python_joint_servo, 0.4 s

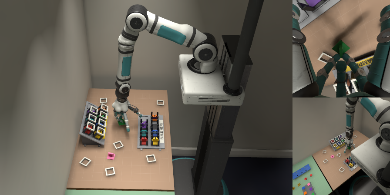R joints 3 61 114 -26 1 15, 484 -24 914, 8 -1 -100, 99 13 8, 83, tips 0 -119 127, 111 -36 129, 6 7 149, 12 -17 93, -10 -3 149. Torso joints 961. Base. Camera 361 1300 2219, -1 -76 -65, -100 0 3
arm.servo_j([0.055, 1.064, 1.987, -0.452, 0.011, 0.267])
arm.gripper.move(0.083)
arm.move_thumb(0.000, -0.119, 0.127)
arm.move_index(0.111, -0.036, 0.129)
arm.move_middle(0.006, 0.007, 0.149)
arm.move_ring(0.012, -0.017, 0.093)
arm.move_little(-0.010, -0.003, 0.149)
torso.move(0.961)
base.move(0.000, 0.000, 0.000)

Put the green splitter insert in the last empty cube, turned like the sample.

arm.servo_j([0.052, 0.958, 2.221, 0.006, -0.100, -0.712])
arm.gripper.move(0.068)
arm.move_middle(-0.002, 0.001, 0.143)
arm.move_little(0.000, 0.003, 0.143)
